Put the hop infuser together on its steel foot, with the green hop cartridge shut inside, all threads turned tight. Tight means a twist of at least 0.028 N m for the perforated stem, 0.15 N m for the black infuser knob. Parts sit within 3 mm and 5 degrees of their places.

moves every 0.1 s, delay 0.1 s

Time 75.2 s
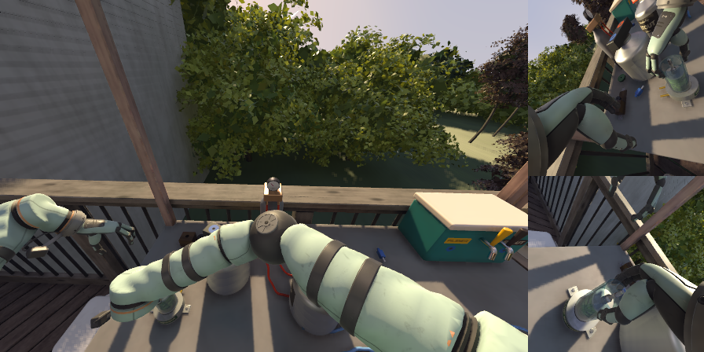C532 R426640313499600499462500592046t513511605i520569605m505569605e505567302 L389620334501600500420500440054t513494605i520428606m505428605e377586251

R502498499500491501500
R501499499500489501500
R501499499499488500500
R502499499498488499500
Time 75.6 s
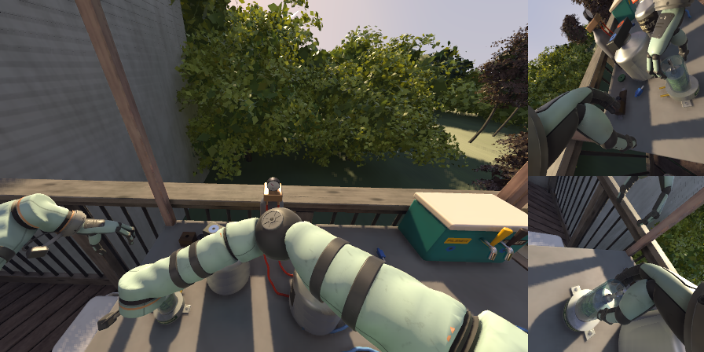C532 R426640313499600498448501585046t513511605i520569605m505569605e508568305 L389620334501600500420500440054t513494605i520428606m505428605e377586251

R502499499499489498500
R502498500502489498500
R502498500503489499500e505503503
R502498500503489501500
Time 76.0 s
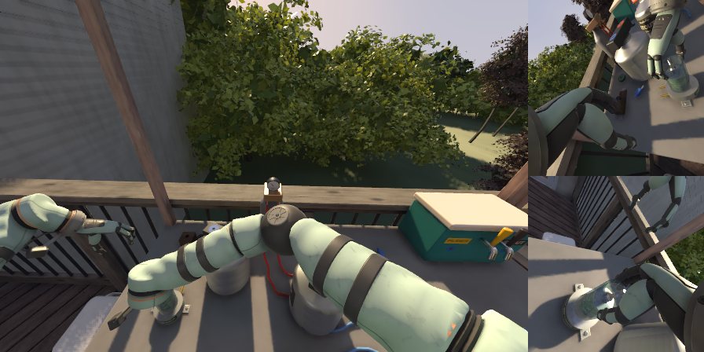C532 R427640313501600500434501575046t513511605i520569605m504569605e511568306 L389620334501600500420500440054t513494605i520428606m505428605e377586251

R501499500502488503500
R500499500500488505500
R499499499497489505500
R500499498495489502500
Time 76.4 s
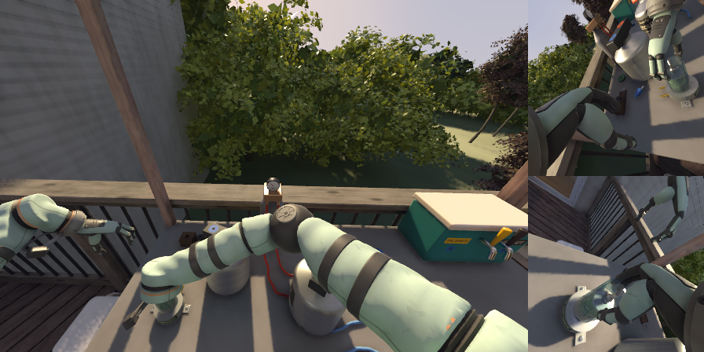C532 R426640313496600499422497562046t513510604i520568605m504569605e515570309 L389620334501600500420500440054t513494605i520428606m505428605e377586251

R501499498495489499500
R502498498497488496500
R503498499500488494500
R504498500504489496500
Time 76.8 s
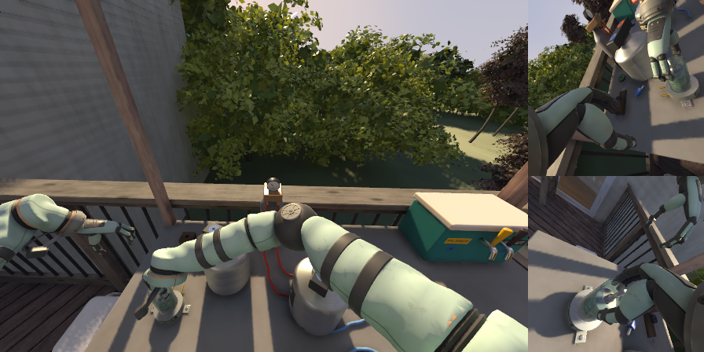C532 R426641313502600495412504548046t513510605i520569605m504569605e516569310 L389620334501600500420500440054t513494605i520428606m505428605e377586251

R504498500506489498500t501534490m501484497
R502498500505489502500
R501499500503488504500
R501501499499488502500
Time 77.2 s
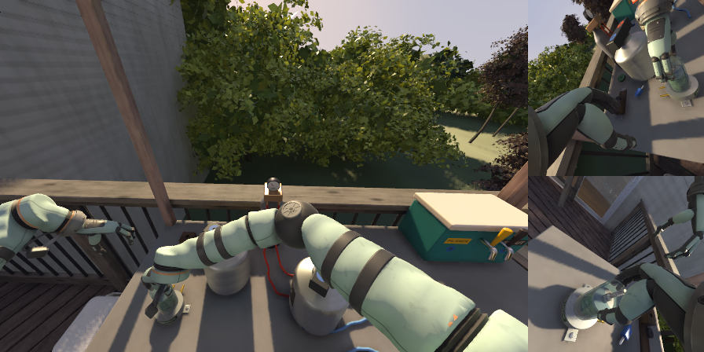C532 R426641314500600503405499532046t512510604i520569605m506569606e517569311 L389620334501600500420500440054t513494605i520428606m505428605e377586251

R501502498496490500500t502533491i498482497
R501501498496494500500t503532492i498483497
R501501498
Rt503531492m500484496
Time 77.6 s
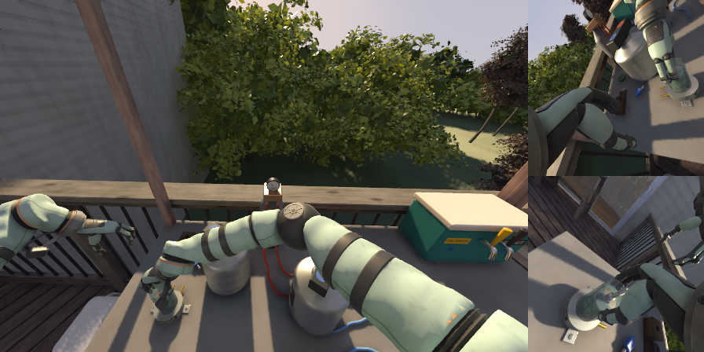C532 R426642313499600498403500522046t511510604i520569605m506569606e518570311 L389620334501600500420500440054t513494605i520428606m505428605e377586251

Rt503530492i499484497m500485496
hold
hold
Rt502516498i499492499m500493499
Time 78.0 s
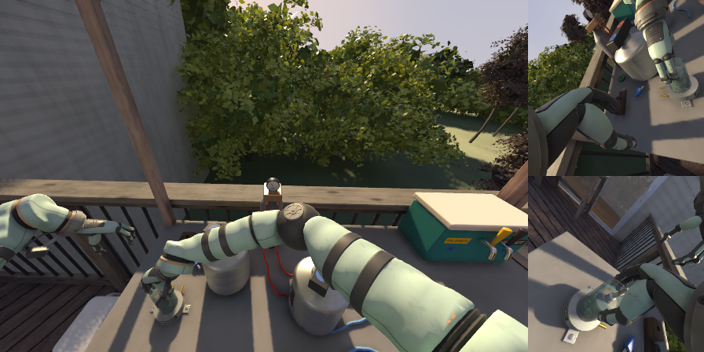C532 R426642313499600498403500522046t512510604i521568605m506569605e518570311 L389620334501600500420500440054t513494605i520428606m505428605e377586251

R502499499t500501500i499500500m500500501
R502498499t500499500i499501500m500501500
Rt500499500i500502500m500502500
Rt500499500i500502500m500502500
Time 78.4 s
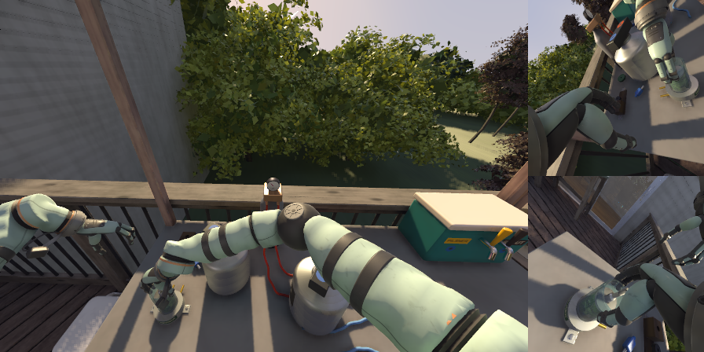C532 R426642313500600498403500522050t511507604i520570605m506571606e518570311 L389620334501600500420500440054t513494605i520428606m505428605e377586251

R502497499t500498500i500503500m500503500
R502493499t500492499i500508500m500507499
R501488499501502500500t501493500
R501478499500504500500t501496500i500504500m499503500
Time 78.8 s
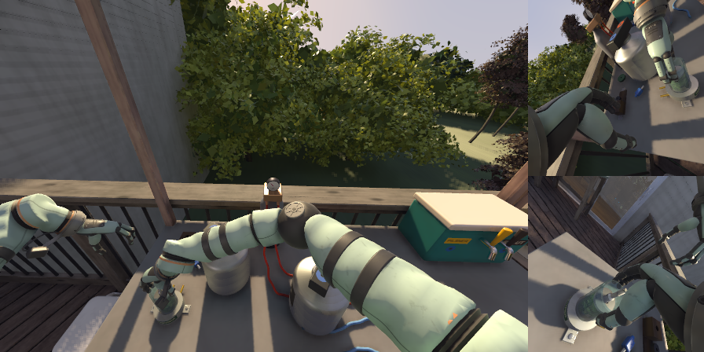C532 R426639313500600499403500524063t512501604i521577605m506577605e518568311 L389620334501600500420500440054t513494605i520428606m505428605e377586251

R503469499500506500500i499500500
R509462498500510500500
R517459496500512500500e515471509
R531466495500512499500t500501500e524473511
